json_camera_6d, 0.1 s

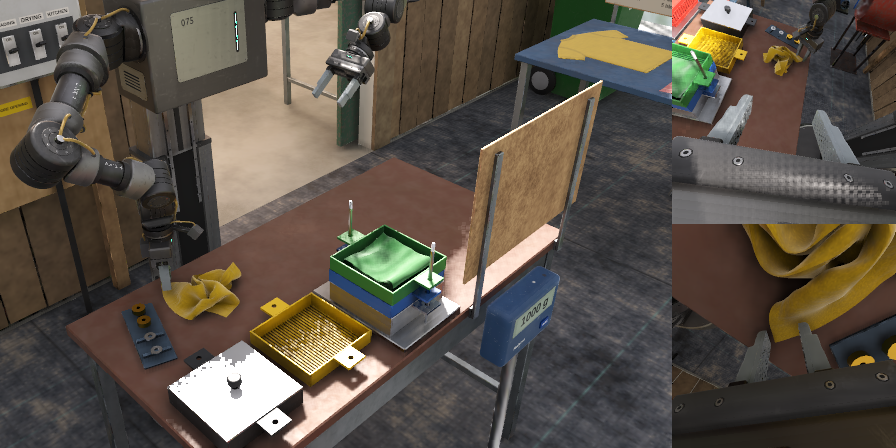R -398 131 1655, 1 86 50, 21 49 -85, 34. L -16 -312 1727, -54 82 -20, -76 -37 54, 71. Base. Camera 1049, 1 -83 -55
{"right": {"position": [-0.398, 0.131, 1.655], "rotation": [0.978, -0.111, 0.177, 0.209, 0.492, -0.845], "gripper": 0.034}, "left": {"position": [-0.016, -0.312, 1.727], "rotation": [-0.370, -0.441, -0.818, -0.757, -0.367, 0.541], "gripper": 0.071}, "base": [0.000, 0.000, 0.000]}

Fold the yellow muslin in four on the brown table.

{"right": {"position": [-0.398, 0.136, 1.658], "rotation": [0.982, -0.096, 0.162, 0.188, 0.492, -0.850], "gripper": 0.034}, "left": {"position": [-0.016, -0.312, 1.727], "rotation": [-0.371, -0.442, -0.817, -0.755, -0.369, 0.543], "gripper": 0.071}, "base": [0.000, 0.000, 0.000]}
